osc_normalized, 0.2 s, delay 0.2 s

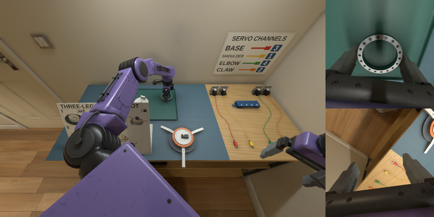R 397 -148 1116, 0 0 -100, 0 100 0, 94. L 593 463 821, -1 0 -100, 83 56 -1, 87. Base. Head 43 52. Camera 104 51 1480, 45 42 -79, 68 -73 0

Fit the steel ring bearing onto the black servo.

[0.000, 0.000, 0.000, 0.000, 0.000, 0.000, -1.00, -0.051, -0.085, 0.209, 0.000, 0.000, -0.016, -0.64, 0.000, 0.000, 0.000, 0.000, 0.000]
